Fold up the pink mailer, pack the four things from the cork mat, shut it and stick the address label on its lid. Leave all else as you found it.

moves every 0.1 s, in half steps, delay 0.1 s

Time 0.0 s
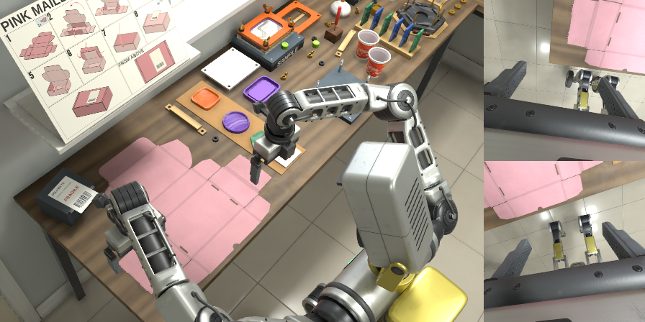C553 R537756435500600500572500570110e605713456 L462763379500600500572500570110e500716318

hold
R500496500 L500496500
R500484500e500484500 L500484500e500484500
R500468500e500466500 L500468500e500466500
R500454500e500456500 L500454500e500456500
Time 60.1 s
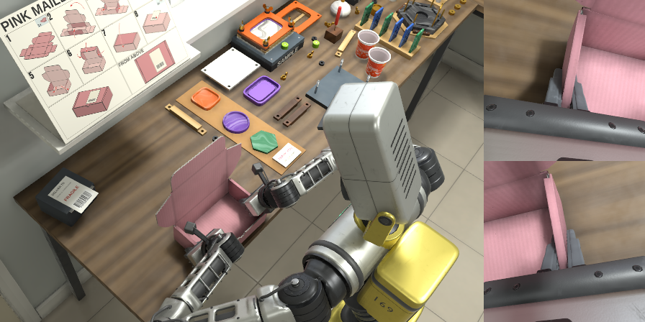C553 R525822453458581540568499574009e603784477 L488823412456581539568501574009e477763329

R500548500
R500548500502502495495
R500546500
hold
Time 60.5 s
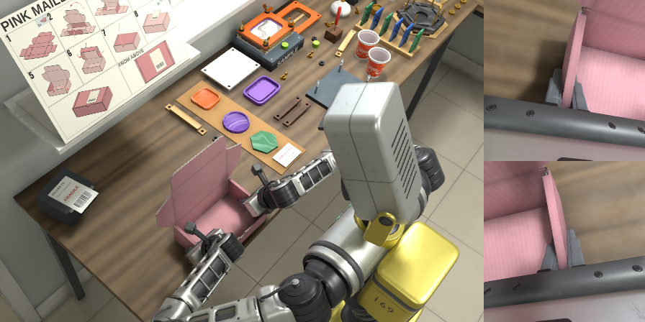C553 R525823452458582540568499574009e603784477 L488823412456581539568501574009e477763329

hold
R500542500
R500528500e493502498
R500512500
R500508500
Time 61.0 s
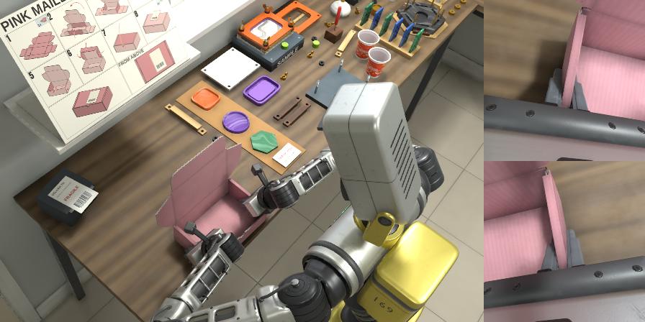C553 R526823453458582540568499574009e602784478 L488823412456581539568501574009e477763329

hold
hold
B504500500
B517500500
B532500500
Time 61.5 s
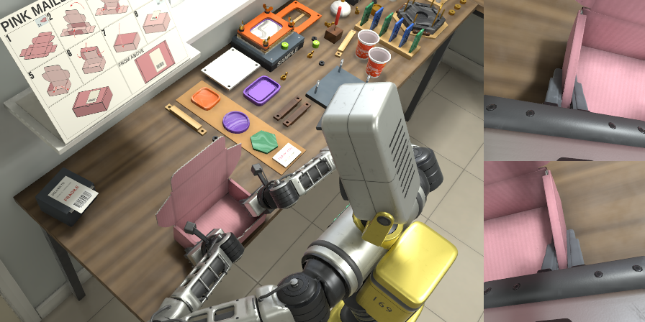C553 R524823454458582540568498574009e601784480 L487823413456581539568501574009e476764331

B543500499
B543500499
B533500500
B516500500
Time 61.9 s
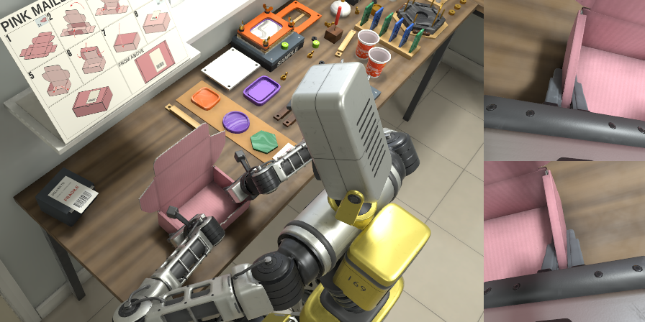C553 R511823466459582540568498573009e588783491 L474823425456581539568501574009e463763342

hold
hold
hold
hold
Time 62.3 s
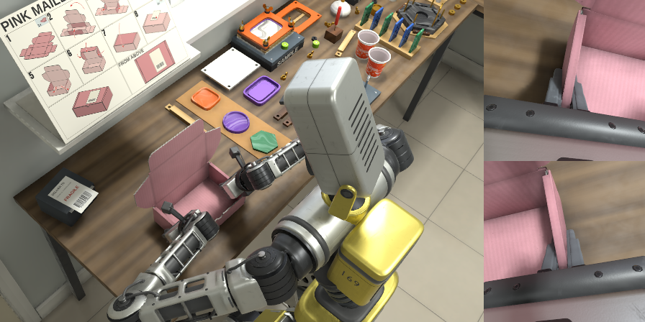C553 R511823466459582540568498573009e588783491 L473823426457581539568501573009e462763343

hold
R500500500500500500500 L500500500500500500500
hold
hold
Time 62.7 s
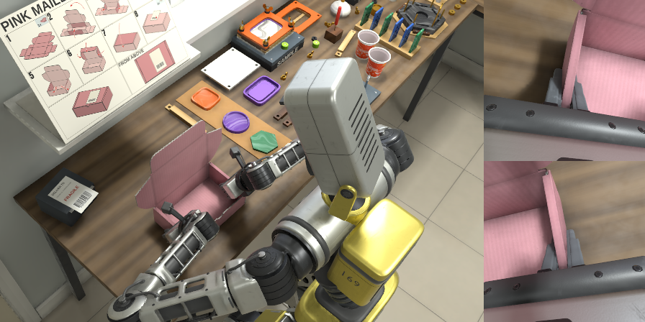C553 R511823466459582540568499573009e588784492 L473823426457581539568501573009e463763343

hold
R500500500500500500525 L498500501500500500525
hold
R500502500
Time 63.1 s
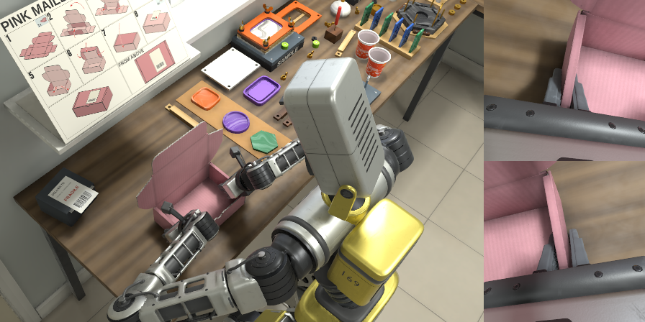C553 R511823467458582540568499573034e588783492 L473822426457581539568501573034e462763343

L500504500
hold
R509476495494500500500 L507476491500500494500
R523438486485500499540 L517438477499502485500
R536412487478500499540 L518412466500506481500
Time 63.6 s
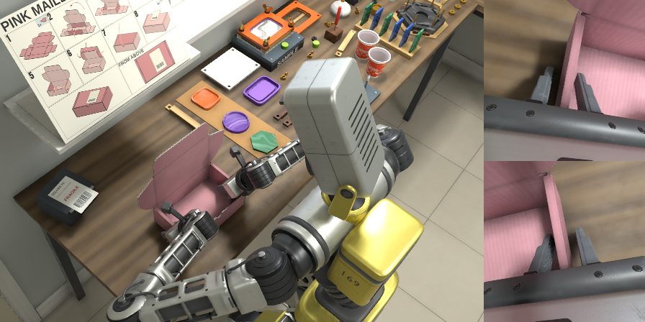C553 R512819466459583537568501573034e589782493 L474819425460583539568499573034e462760340

R544412497478498499540e526468531 L515408463500510477506
R554434528485498501533 L494418464496526478500
R567462563494500500500 L470432462495544480500
R571484583497500497500 L455442463498556482500
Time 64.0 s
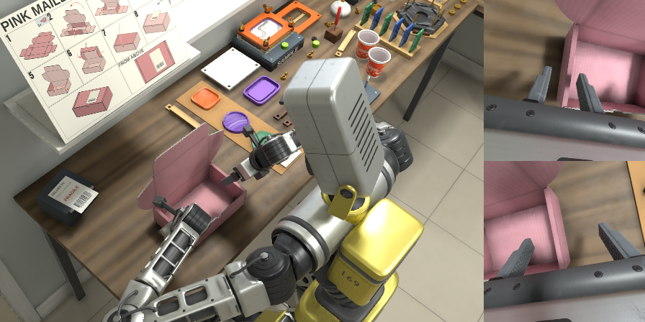C553 R522803468458587526567510573107e601775500 L475801417479588541577489563040e464746323

R566494587499496496500 L450448467503558484500
R562502586500492494500 L448452467506560487500
R557514590497482484500 L448454467511562490500
R550526595496472476500 L450454467516562490500
